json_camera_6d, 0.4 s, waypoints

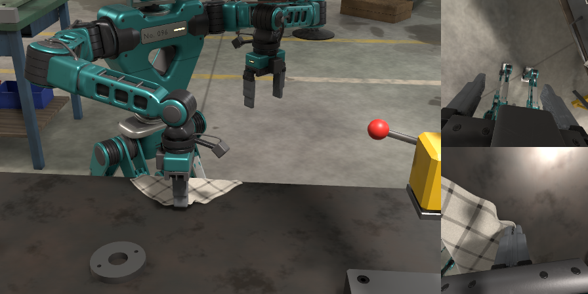R -83 111 1070, -1 90 44, -7 44 -89, 2. L 113 -130 1324, 0 89 46, -76 30 -58, 94. Camera 619, 0 -89 -46
{"right": {"position": [-0.083, 0.111, 1.070], "rotation": [0.997, 0.038, -0.064, -0.074, 0.442, -0.894], "gripper": 0.002}, "left": {"position": [0.113, -0.130, 1.324], "rotation": [0.651, 0.352, -0.672, -0.759, 0.300, -0.578], "gripper": 0.094}}

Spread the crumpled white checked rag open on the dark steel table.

{"right": {"position": [-0.083, 0.144, 1.008], "rotation": [0.998, 0.035, -0.058, -0.068, 0.439, -0.896], "gripper": 0.000}, "left": {"position": [0.113, -0.130, 1.325], "rotation": [0.651, 0.352, -0.672, -0.759, 0.299, -0.578], "gripper": 0.094}}
